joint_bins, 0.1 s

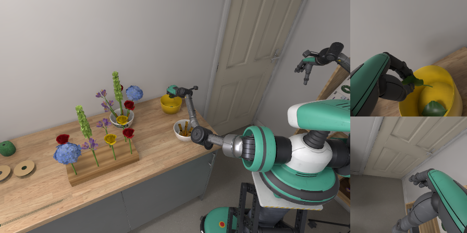R joints 123 37 -74 98 -93 103 -120, 437 -98 487, 0 0 -100, 100 0 0, 96, tips 15 -12 123, 21 106 124, 4 106 125, -13 107 122, -28 104 102. L joints 46 41 -12 58 11 -49 32, 653 583 131, 29 22 -93, -75 -56 -36, 1, tips 14 -42 123, 23 -57 125, 7 -59 125, -10 -43 56, -22 -42 51. Torso joints 361. Base. Camera -568 565 1091, 72 -1 -69, 4 -100 5

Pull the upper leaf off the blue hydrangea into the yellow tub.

128 128 128 128 128 128 128 255 128 128 128 128 128 128 128 128 128 128 128 128 128 128 128 126 126 128 124 126 134 130 0 128 128 128 128 128 128 128 128 128 128 128 128 128 128 128 128 128 128 128
